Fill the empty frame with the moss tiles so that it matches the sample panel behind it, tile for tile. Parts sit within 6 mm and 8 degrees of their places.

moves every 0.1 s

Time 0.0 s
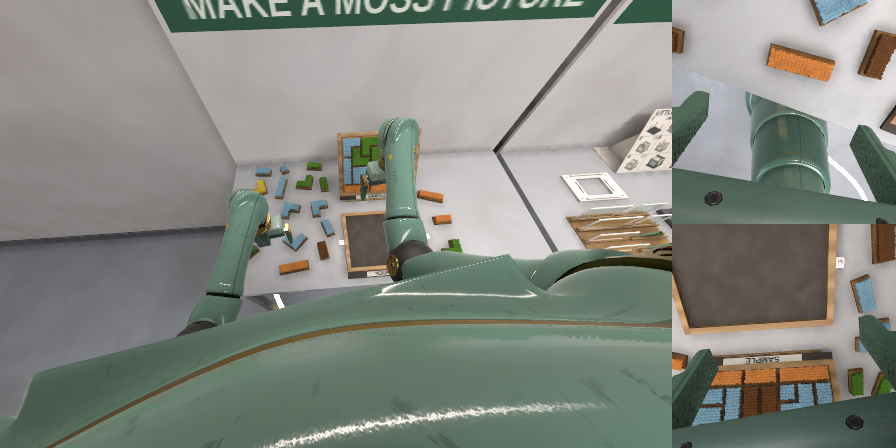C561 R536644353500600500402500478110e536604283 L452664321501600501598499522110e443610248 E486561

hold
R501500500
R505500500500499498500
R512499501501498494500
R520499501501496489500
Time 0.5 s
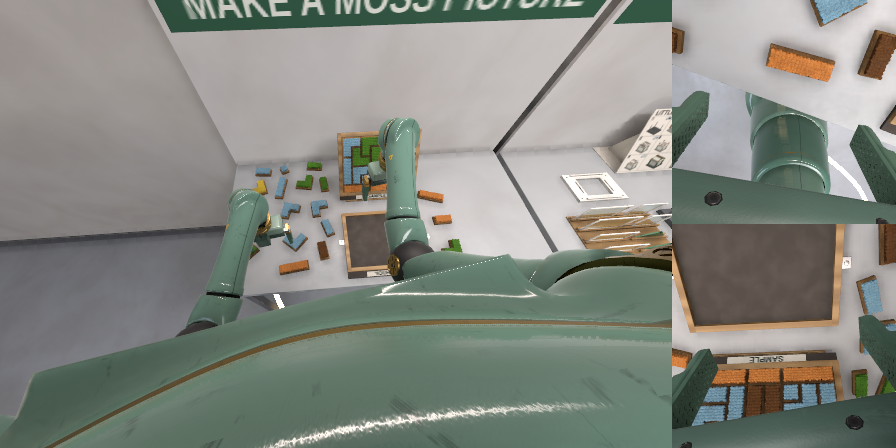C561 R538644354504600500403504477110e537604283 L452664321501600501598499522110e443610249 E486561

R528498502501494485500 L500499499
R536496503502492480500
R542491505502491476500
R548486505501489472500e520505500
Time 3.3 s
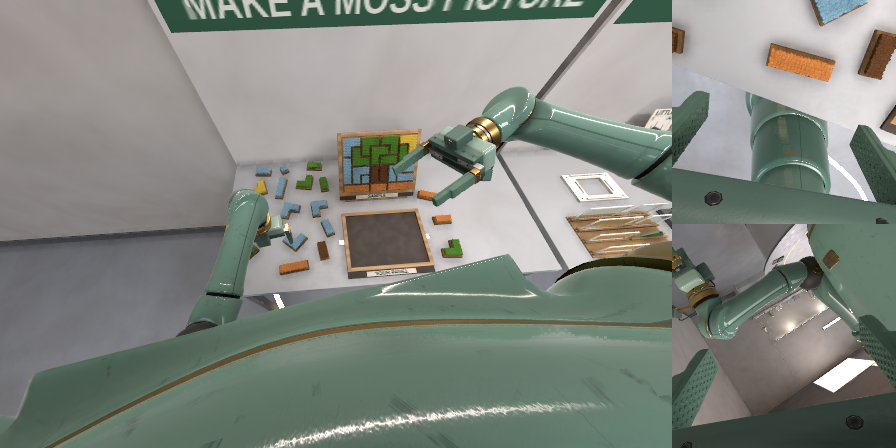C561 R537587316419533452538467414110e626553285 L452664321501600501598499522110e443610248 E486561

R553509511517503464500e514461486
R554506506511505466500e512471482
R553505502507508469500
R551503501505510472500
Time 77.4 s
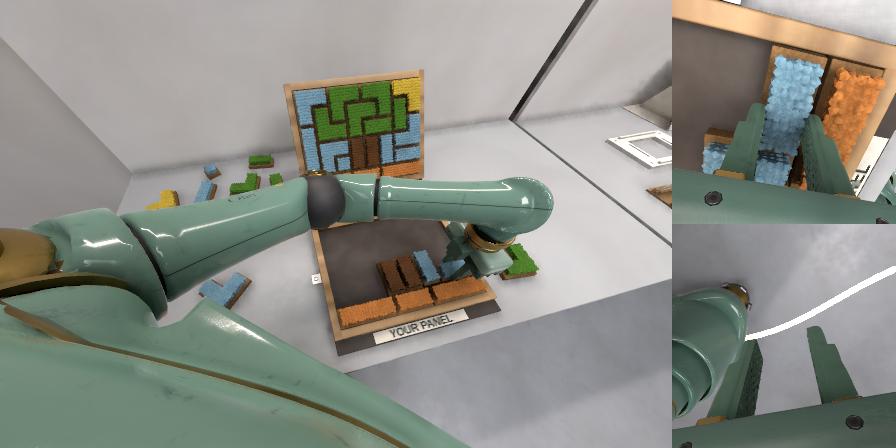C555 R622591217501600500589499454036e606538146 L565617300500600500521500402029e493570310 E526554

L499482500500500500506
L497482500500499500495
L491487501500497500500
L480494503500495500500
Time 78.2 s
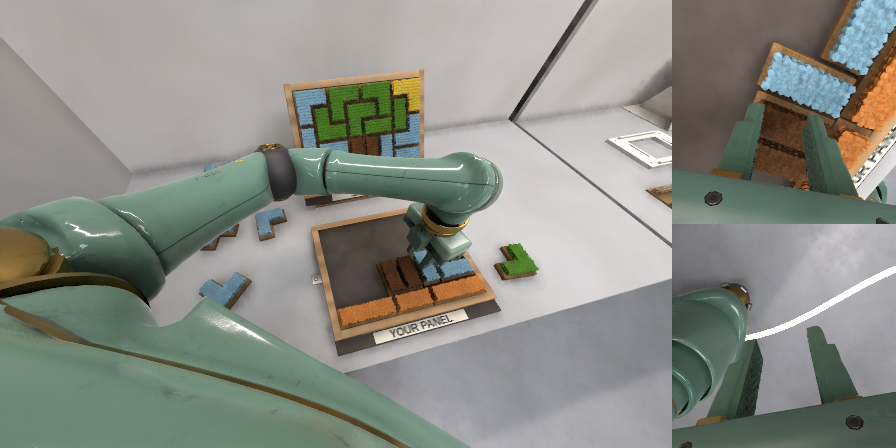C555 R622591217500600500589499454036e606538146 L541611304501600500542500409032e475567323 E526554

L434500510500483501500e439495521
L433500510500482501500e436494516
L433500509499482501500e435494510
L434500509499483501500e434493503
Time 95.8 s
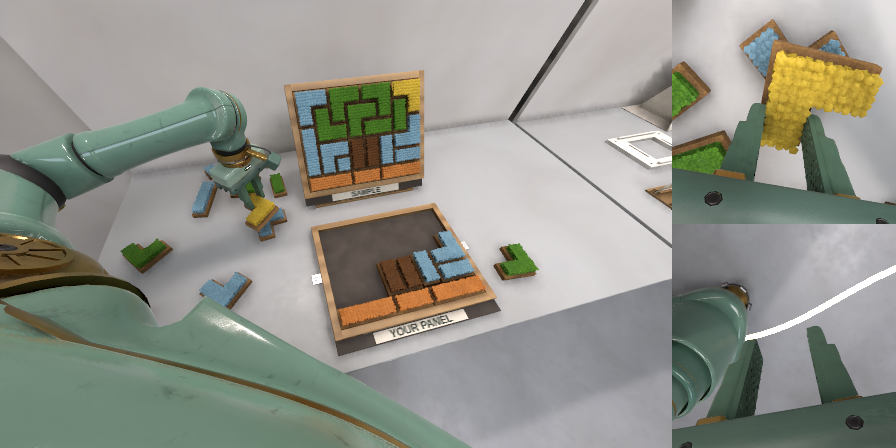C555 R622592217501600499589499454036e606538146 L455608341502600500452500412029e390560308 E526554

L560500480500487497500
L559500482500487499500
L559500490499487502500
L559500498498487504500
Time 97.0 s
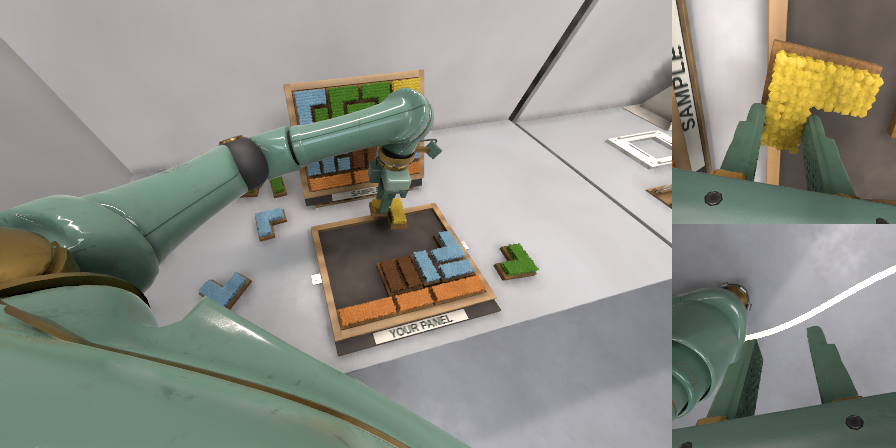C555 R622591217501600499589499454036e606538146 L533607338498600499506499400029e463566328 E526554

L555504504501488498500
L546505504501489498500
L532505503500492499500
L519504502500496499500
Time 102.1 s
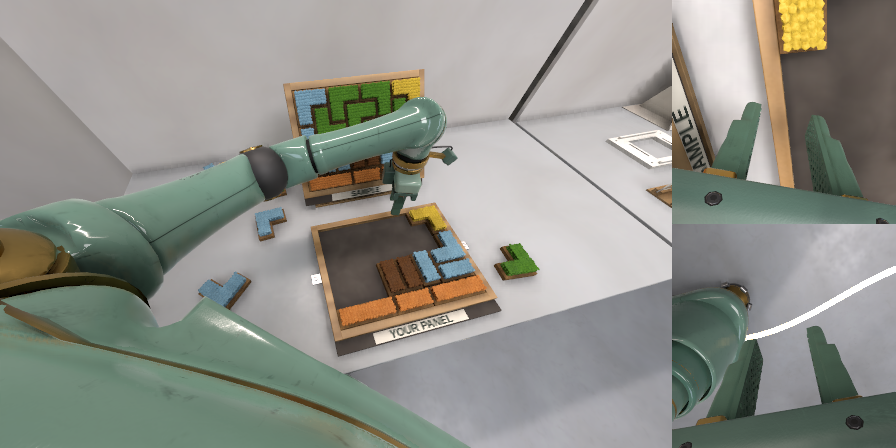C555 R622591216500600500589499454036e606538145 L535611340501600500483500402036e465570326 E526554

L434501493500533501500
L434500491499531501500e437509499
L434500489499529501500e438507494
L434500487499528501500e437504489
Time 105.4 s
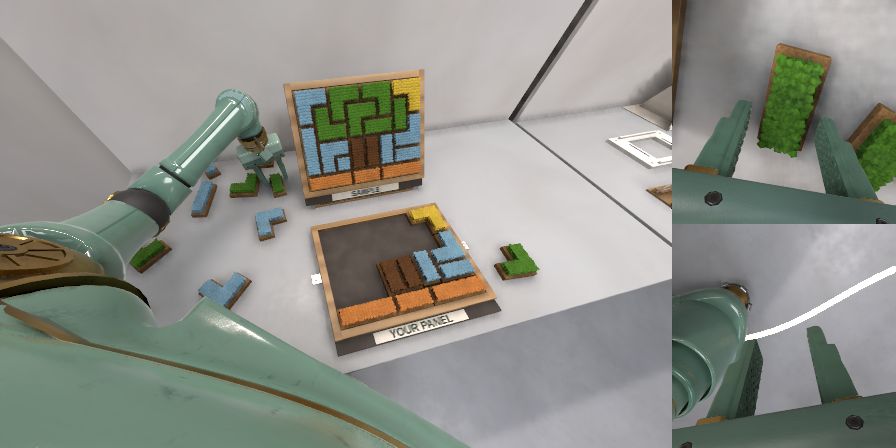C555 R622591216501600500589499454036e606538146 L458621375517598503407517469045e411582313 E526554

L500500500500500500460
L499500500500500500490
L499496500500500500490
L500488500500500500490
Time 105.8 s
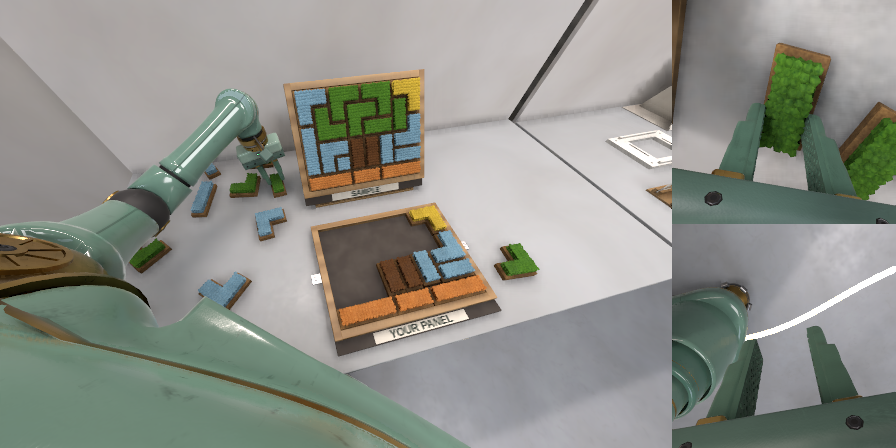C555 R622591216501600500589499454036e606538146 L457620375517599503407517469030e411582313 E526554

L500479499
L500472497500500501500
L499472490499500503500
L498479480498500504500
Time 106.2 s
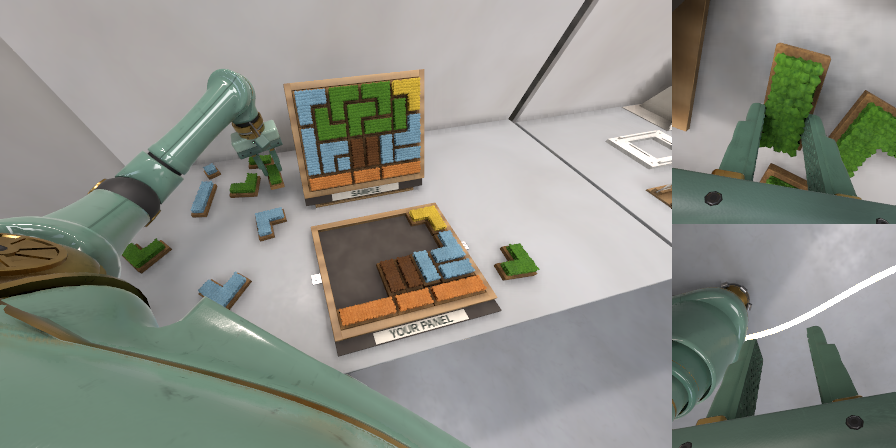C555 R622591216501600500589499454036e606538145 L457610374515599503406515469030e408576315 E526554

L500488465498501504500e480490492
L504495451499501503500e475494485
L513499444499501500500
L525500442499502496500
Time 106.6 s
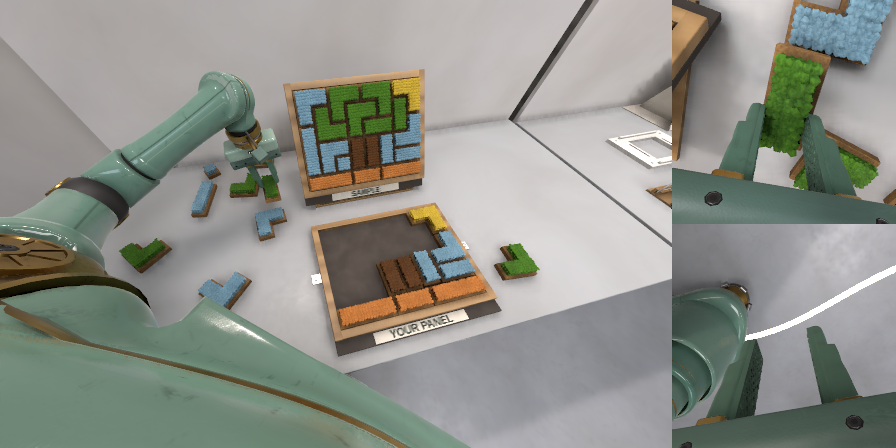C555 R622591217501600500589499454036e606538146 L459607355511599503406511469030e399572310 E526554

L536500445
L543500450498501501500
L550500463498502505500e537508525
L558500481497502506500e556509533
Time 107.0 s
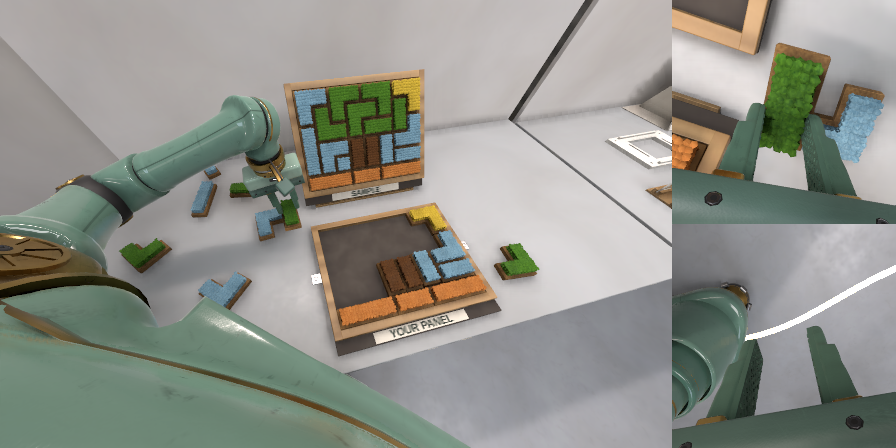C555 R622591217501600500589499454036e606538146 L476607335510600501405510471030e404574314 E526554

L563500496497502506500e567503534
L564499504498501506500e570497530
L565499505499501504500e570497521
L566499505500502502500
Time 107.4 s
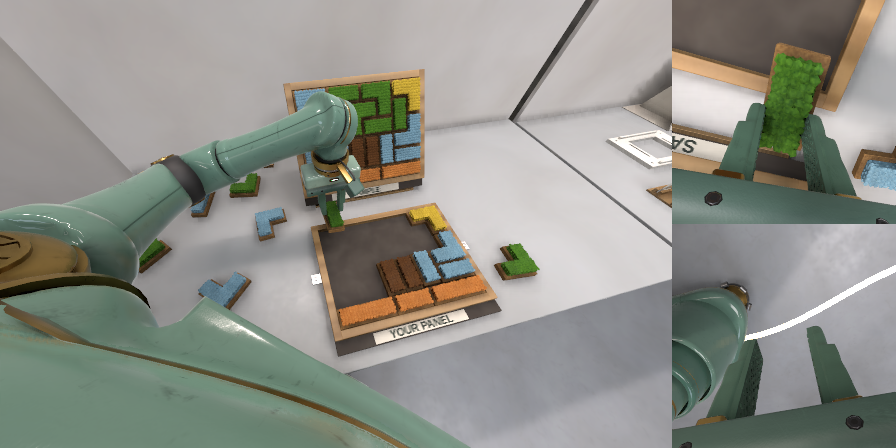C555 R622591216501600499589499454036e606538146 L499607334501600498404500473030e434573326 E526554

L566499503e563494507
L566499499501502499500e562494500
L567500494500502498500
L565502489500502498500
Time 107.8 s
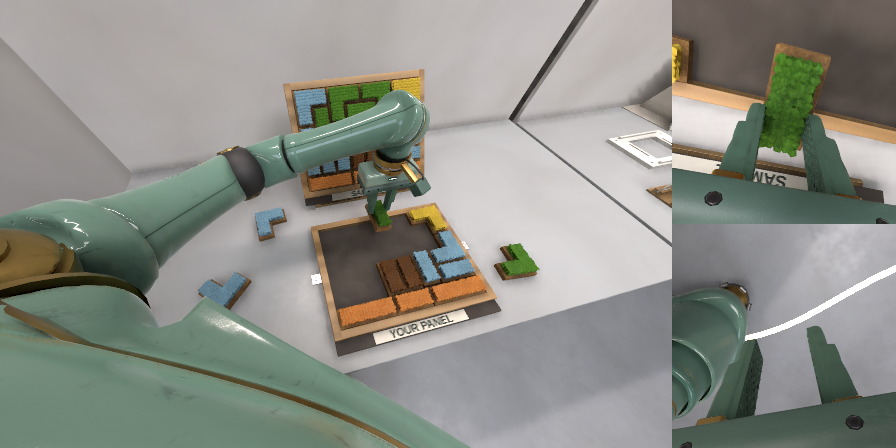C555 R622591216501600499589499454036e606538145 L527607334499600497403498476030e461571326 E526554

L561504486
L554505485501501498500
L541505487500501498500
L527504491
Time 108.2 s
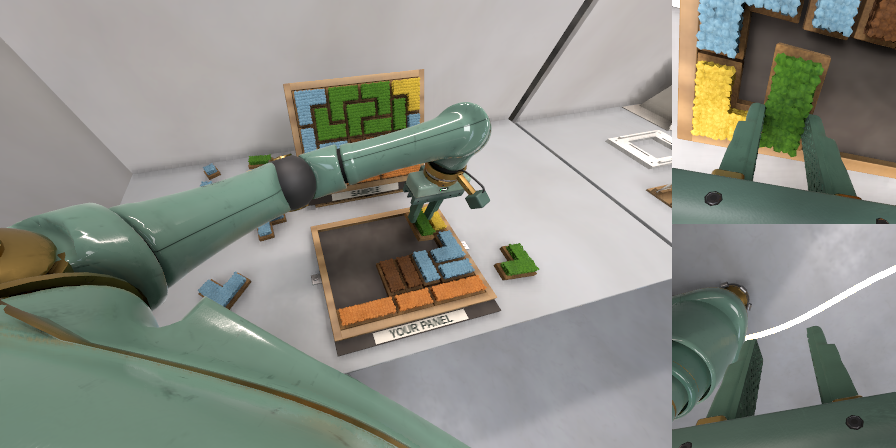C555 R622591217501600499589499454036e606538146 L553609328500600497403499478030e482569318 E526554

L515503495500501499500e514503489
L506502498
L501501499
hold
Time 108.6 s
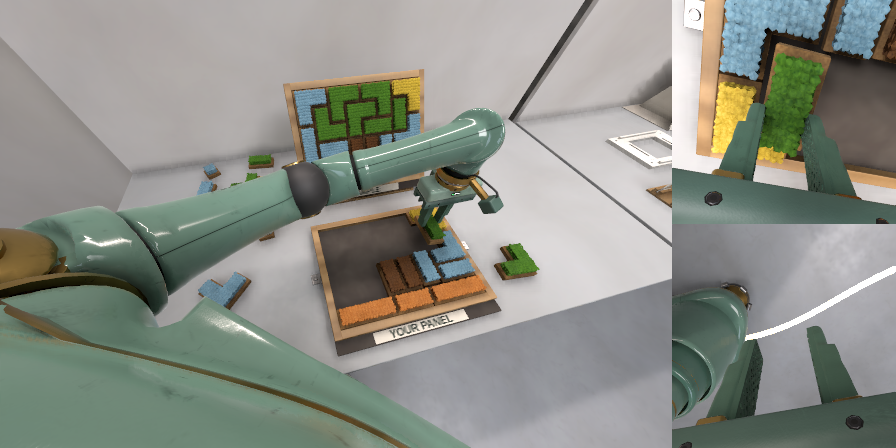C555 R622591216501600500589499454036e606538146 L557609327500600498402500478030e486569315 E526554

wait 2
L500500500500500499500
L500501500501500494500
L500502500502501490500
L499503500501501491500
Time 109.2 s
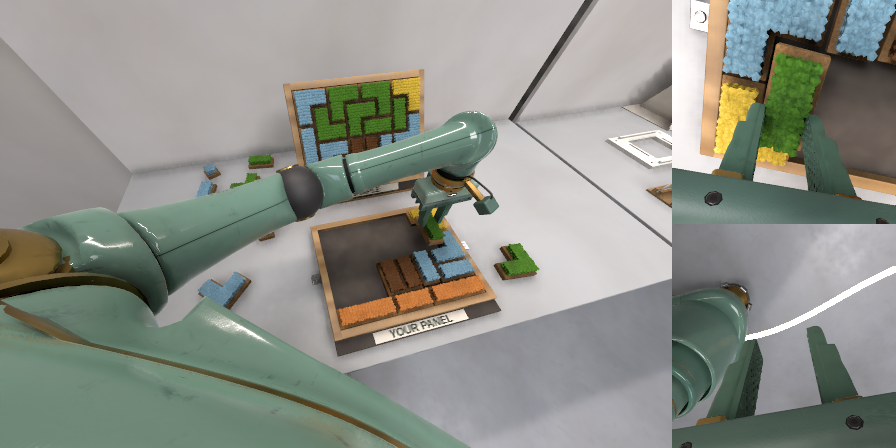C555 R622591217501600500589499454036e606538146 L557610327508600499403508479030e483573316 E526554

L499504499500500494500
L500505500
L500506500
L500505500
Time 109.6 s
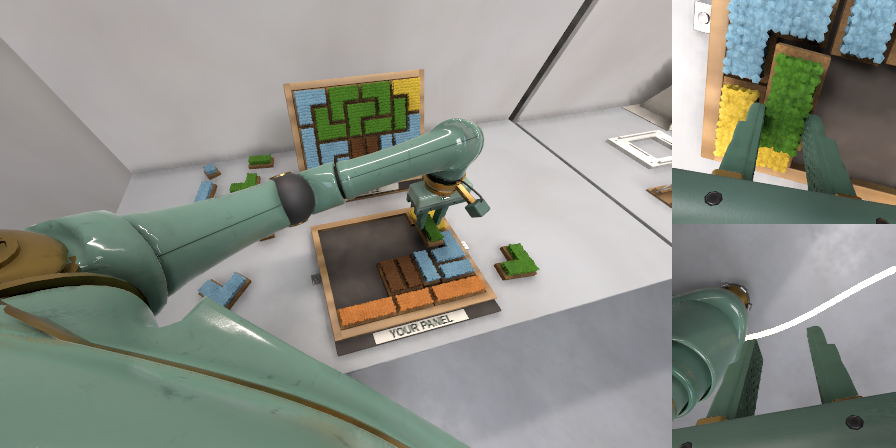C555 R622591216501600500589499454036e606538146 L557612327513599499403513479030e480576316 E526554

L500505499
L500505499
L500506500
L499506500
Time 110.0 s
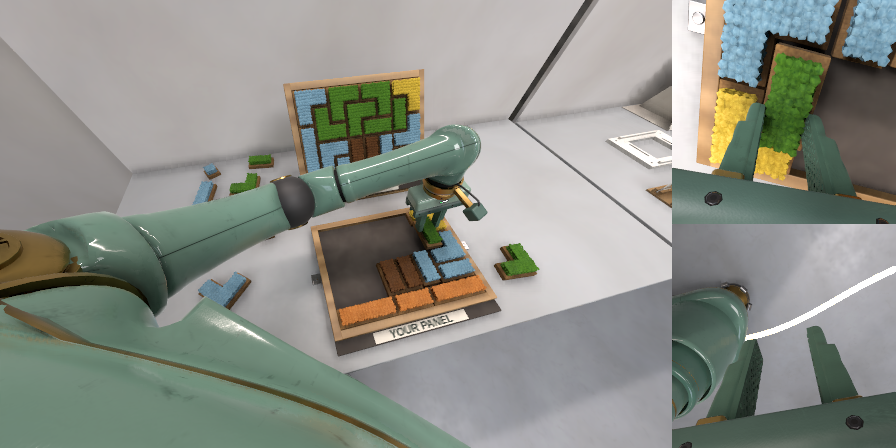C555 R622591217501600500589499454036e606538146 L557615327513599499403513479030e480577315 E526554

L499505500
L500505499
L500505499
L500505500
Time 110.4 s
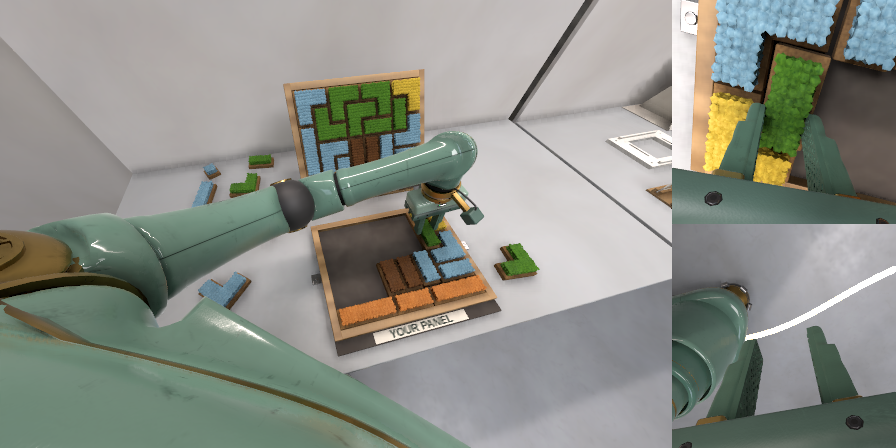C555 R622591216501600500589499454036e606538146 L557617327513599499403513479030e480578314 E526554

L500504501
L500502500
hold
hold
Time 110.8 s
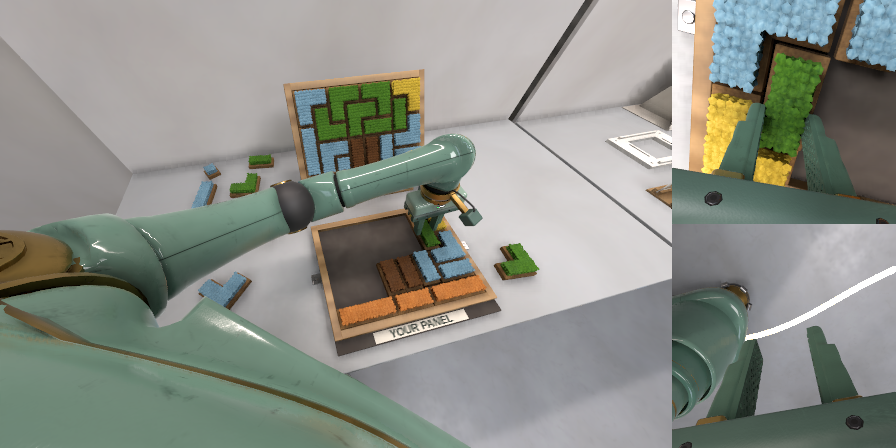C555 R622591217501600500589499454036e606538146 L557618327513599499403513479030e480579314 E526554

L500501500500500500515
hold
L500498500500500500496
L503491500
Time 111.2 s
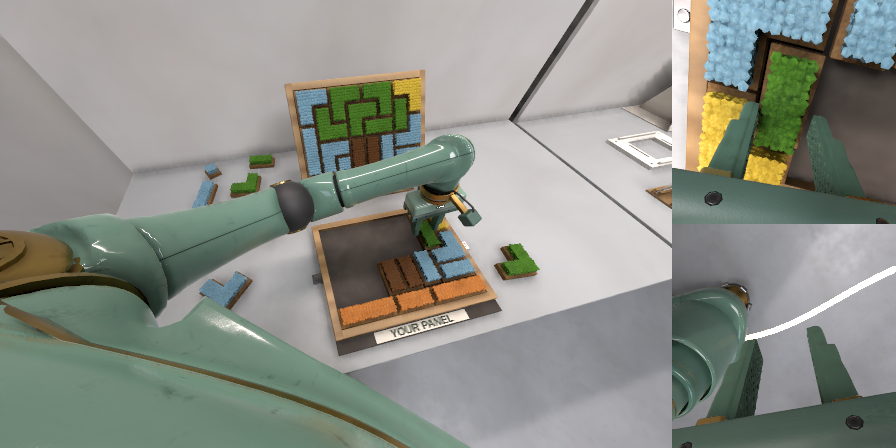C555 R622591217501600500589499454036e607538146 L557618327513599499403513479031e480579314 E526554

L501483500
L498480500
L493485502
L483493505
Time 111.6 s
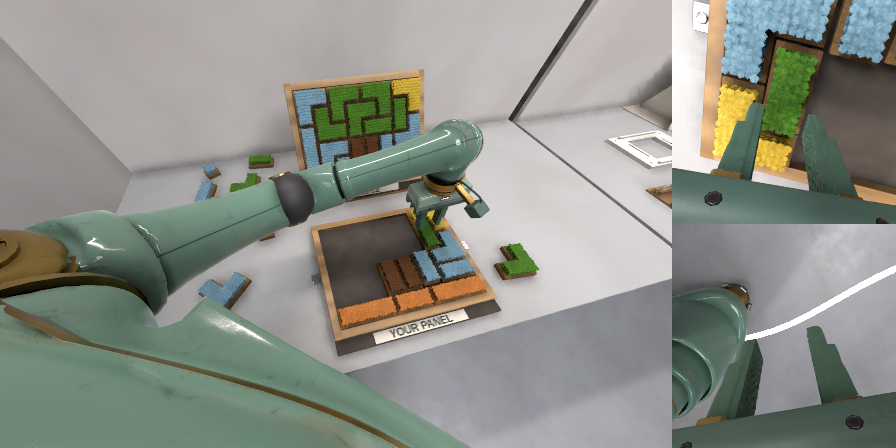C555 R622591217501600500589499454036e606538146 L556611327513599499403513479031e479576317 E526554

L471497508
L456499511500500501500
L446500512500497501500e452507512
L442501511499489502500e447505511
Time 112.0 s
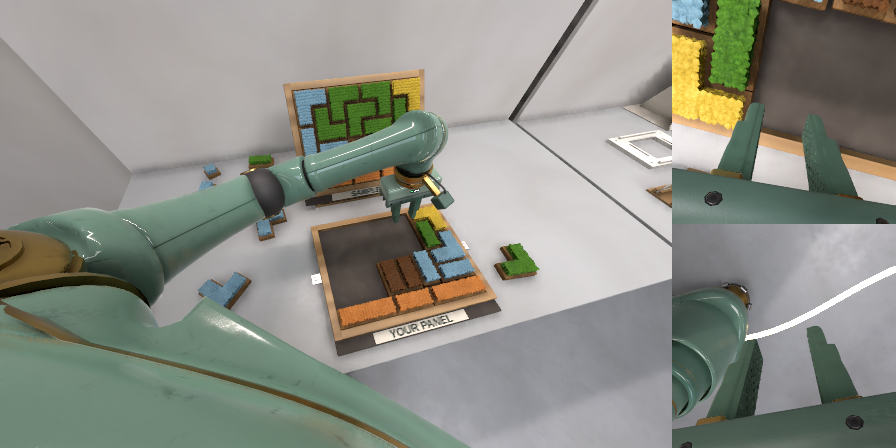C555 R622591216500600500589499454036e606538146 L539611332513599500403513478031e464578322 E526554

L442501508499479502500e445500510
L442501505499468502500e444495508
L441500502499461502500e444490505
L440500499498459502500e444487501
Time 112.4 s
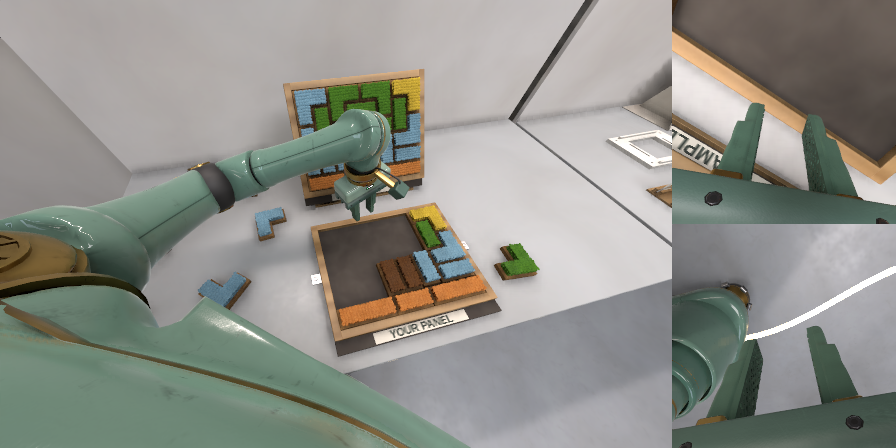C555 R622591216500600500589499454036e606538145 L515611334511599504421511440031e440577325 E526554

L438500497498459501500e441486496
L436500496498459499500
L437500496498461496500
L437500500497462495500
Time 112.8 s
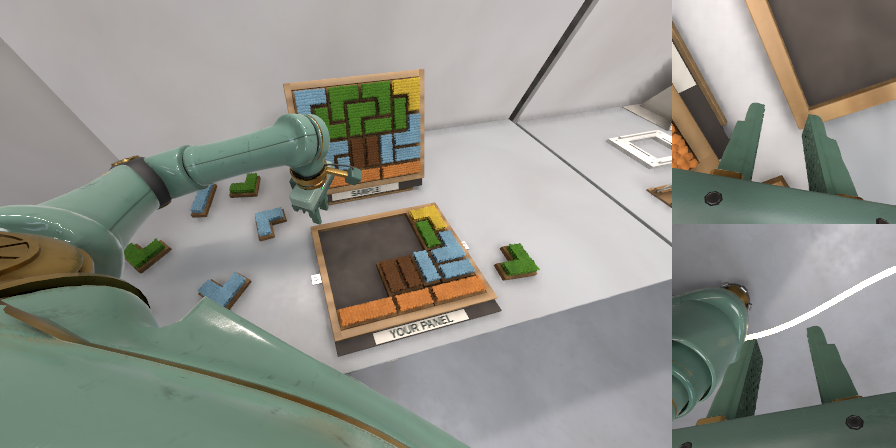C555 R622591216500600500589499454036e606538145 L492611334509599507461510408031e413571321 E526554

L440500509496463496500
L444500523495463501500
L450500535494464505500
L458501545495464506500
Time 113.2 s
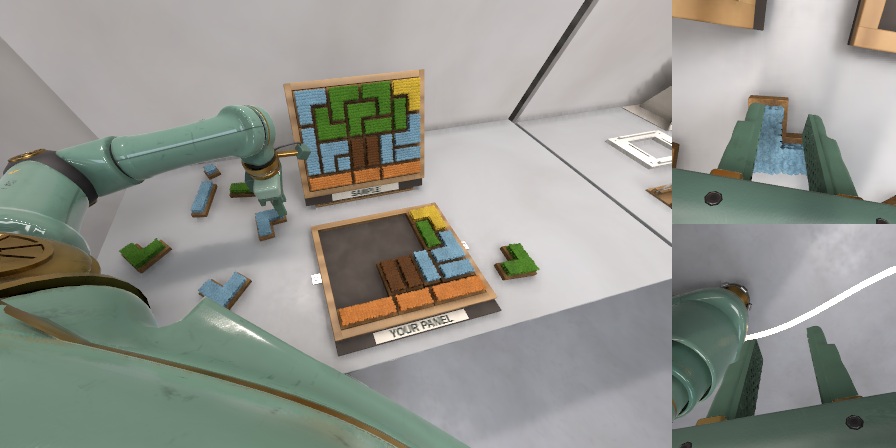C555 R622591217501600500589499454036e606538146 L468611340508599506515505401031e395561313 E526554

L464500551496464506500
L466500553497463503500
L469500554498462501500
L472500555499460500500
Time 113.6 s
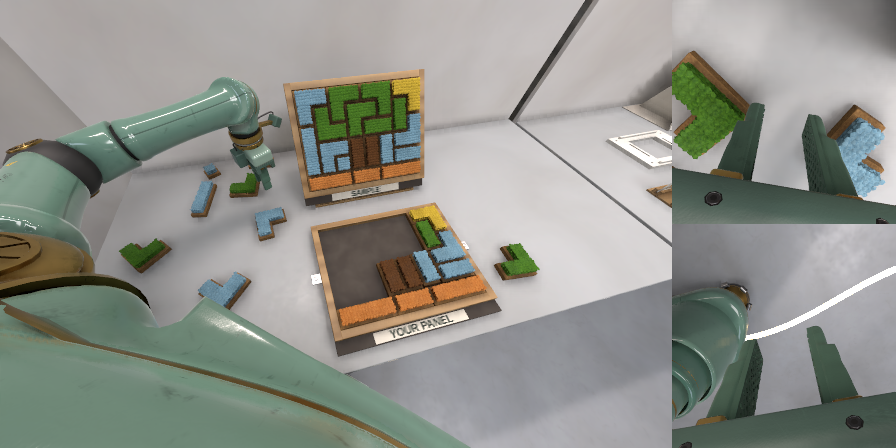C555 R622591216501600500589499454036e606538146 L452611365500600501569501427031e398559316 E526554

L476500555500459500500
L479502555501459500500
L483504551501461500500
L488506545501465500500
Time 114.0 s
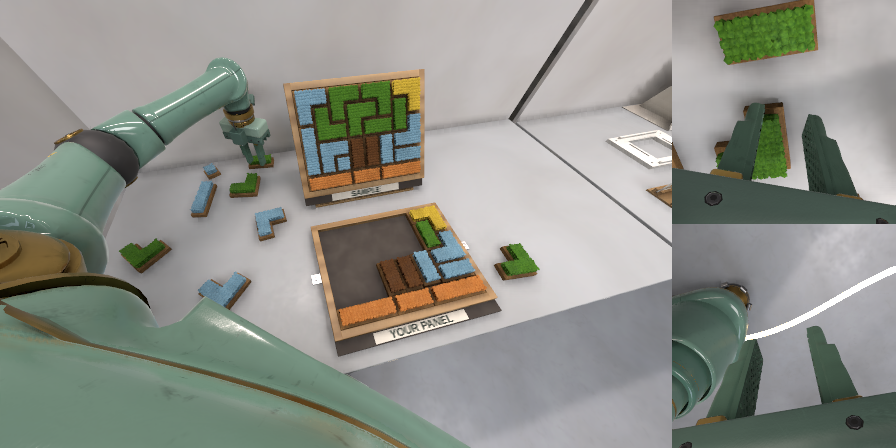C555 R622591216501600500589499454036e606538145 L443612388500600499598499478031e410560323 E526554

L493507536502471500500
L497506525505480501500
L499504516506489502500
L500502507504496501500
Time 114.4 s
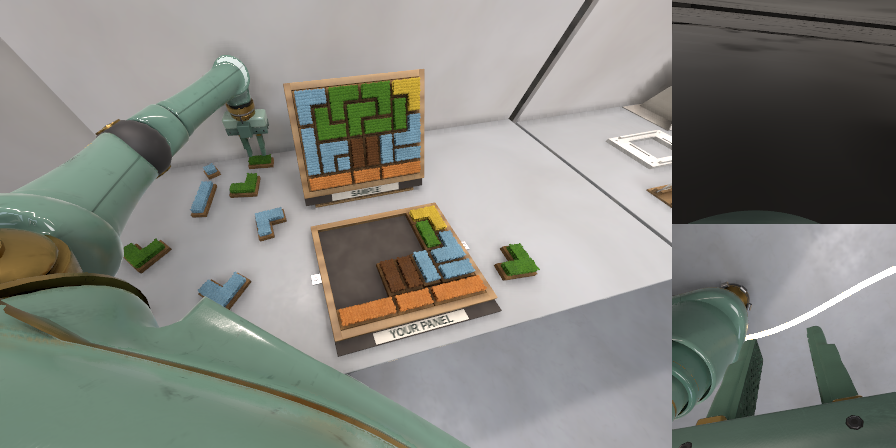C555 R622591216501600500589499454036e606538145 L441615399500600503600500510031e420559328 E526554

L501500502
hold
hold
hold
hold
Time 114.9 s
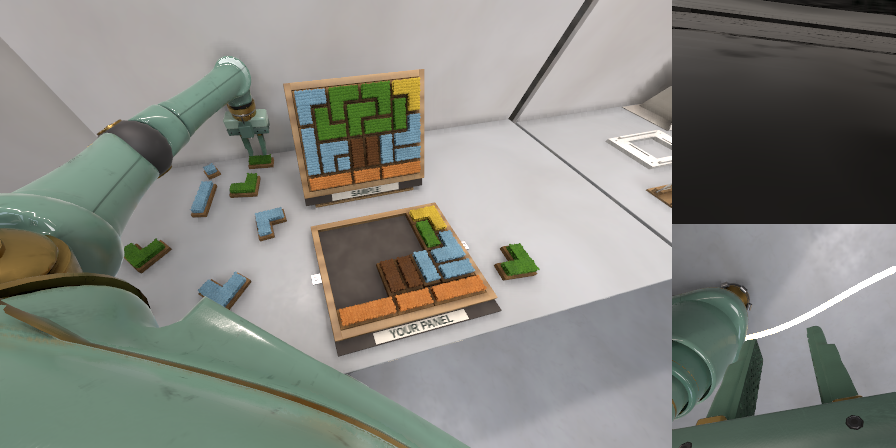C555 R622591216501600500589499454036e606538146 L441615400500600504599500510031e420559328 E526554

L500500499
hold
hold
L500500499500500500540
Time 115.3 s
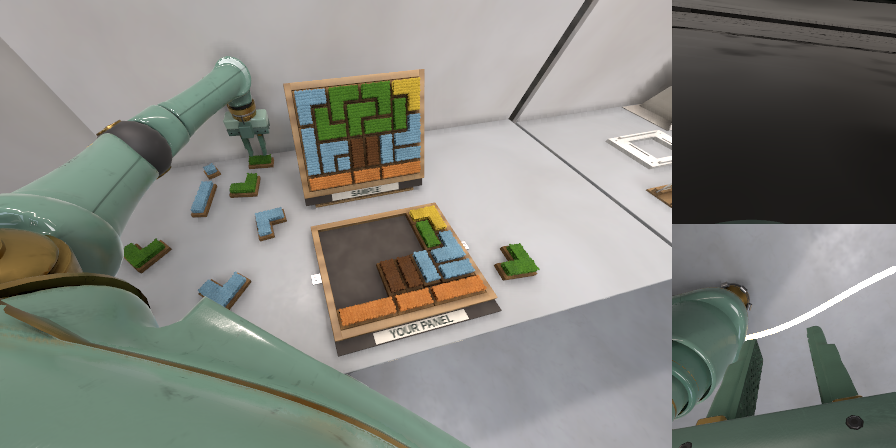C555 R622591216501600500589499454036e606538146 L441615400500600504599500510032e420559328 E526554

L500501499500500500540
L500502499500500500540
L500504500500500500519
L500508500
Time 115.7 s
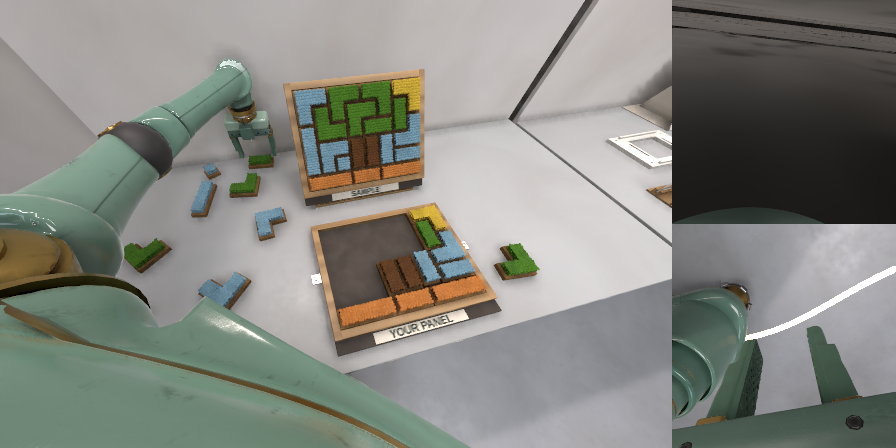C555 R622591216501600500589499454036e606538146 L441616400500600504599500510090e420560328 E526554

L500511500
L500510499
L500507499
L500503500
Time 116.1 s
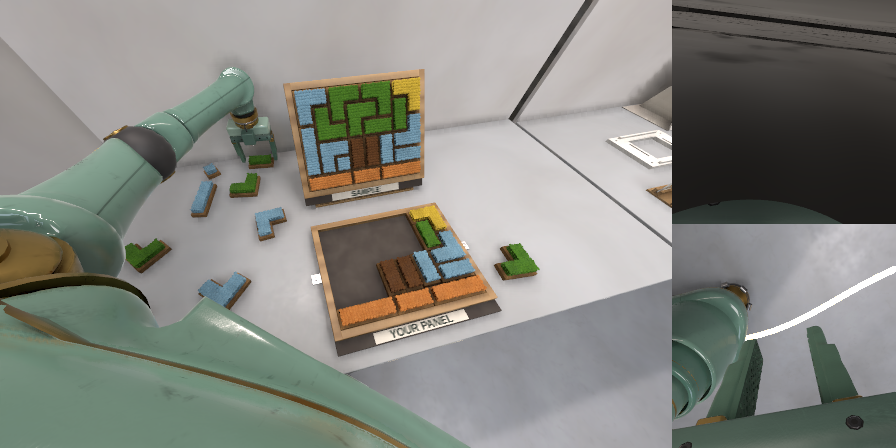C555 R622591216501600500589499454036e606538145 L441620399500600504599500510090e420561328 E526554

L500501500
hold
hold
L500499500500500500460
L500499500500500500460
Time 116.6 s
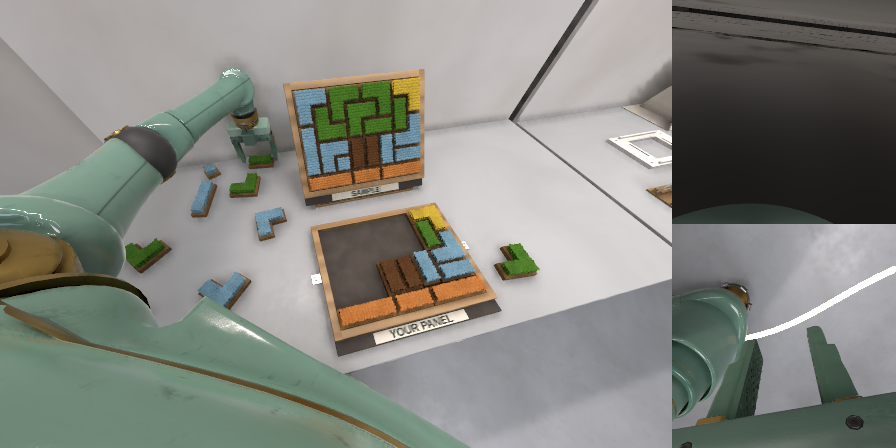C555 R622591216501600500589499454036e606538146 L441621400500600504599500510082e421562328 E526554

L500500500500500500460
L500500499500500500490
L500498499500500500490
L499492500500500500490
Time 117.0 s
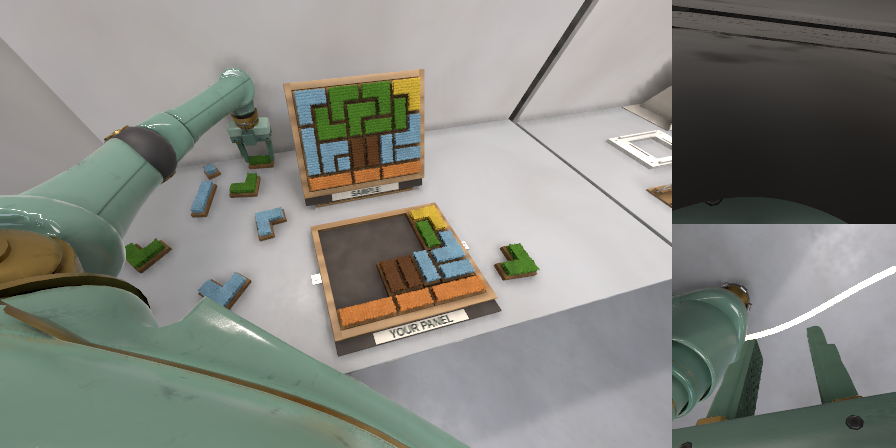C555 R622591216501600500589499454036e606538145 L441620399499600504599500510069e420562328 E526554

L500484500
L500475498499500500500
L500471495498500500500
L501475486497500499500
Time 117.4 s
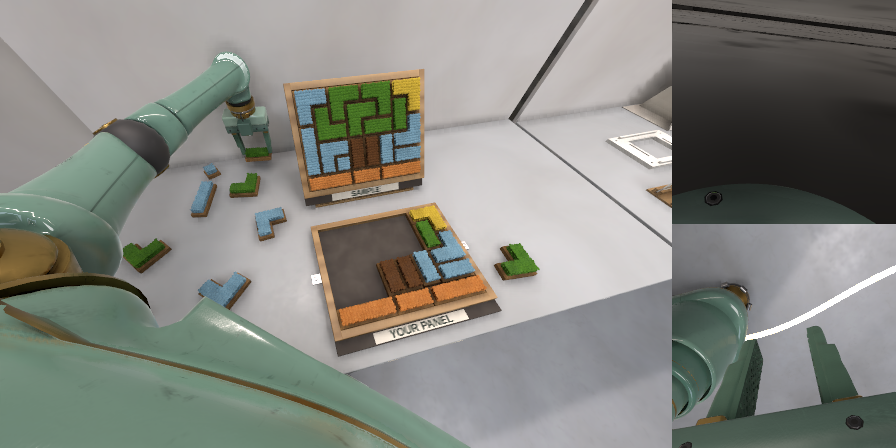C555 R622591216501600500589499454036e606538145 L441611399499600503599500510069e418558328 E526554

L503484474497499499500
L506492460
L510497449
L513500441498499500500
